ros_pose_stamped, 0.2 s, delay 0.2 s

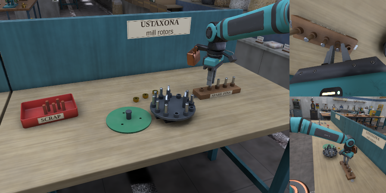R 551 -373 866, 0 0 -100, -2 100 0, 22. Base. Camera 225 545 1294, 53 -70 -48, -79 -61 0
pose: {position: {x: 0.5510, y: -0.3727, z: 0.8658}, orientation: {x: -0.008, y: 1.000, z: 0.000, w: 0.000}}
gripper: {position: 0.0216}
base: {forward: 0.0000, left: 0.0000, turn_left: 0.000}

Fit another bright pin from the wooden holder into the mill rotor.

pose: {position: {x: 0.5514, y: -0.3725, z: 0.8657}, orientation: {x: -0.008, y: 1.000, z: 0.001, w: 0.000}}
gripper: {position: 0.0000}
base: {forward: -0.0001, left: 0.0000, turn_left: 0.000}
